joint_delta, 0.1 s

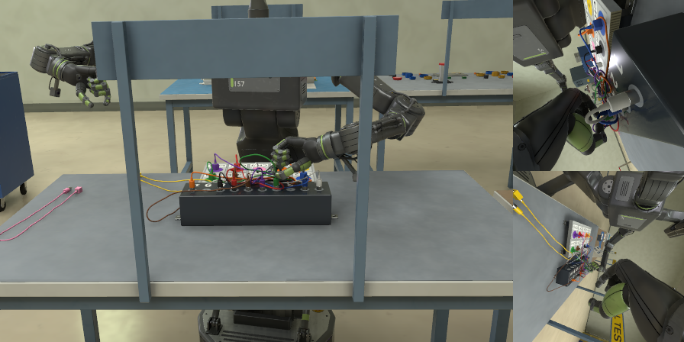R joints 90 92 -87 93 -24 83 27, 396 -368 271, 65 57 -51, -65 76 1, 13, tips 15 27 124, 15 66 125, 6 43 74, -10 40 66, -22 39 59. L joints 46 48 -49 86 130 -74 -155, 481 134 119, 47 -76 -44, 85 53 0, 1, tips 17 -34 107, 18 -57 108, 6 -43 74, -10 -40 66, -21 -39 60. Torso joints 454. Base. Camera 1688 394 530, -92 -23 -31, -23 97 -2

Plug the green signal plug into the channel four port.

R500500500500500500500499t500500500i500500500m500500500r500500500l500500500 L498500500500499501499499t500497500i500505500m500500500r500500500l500500500 B500500500
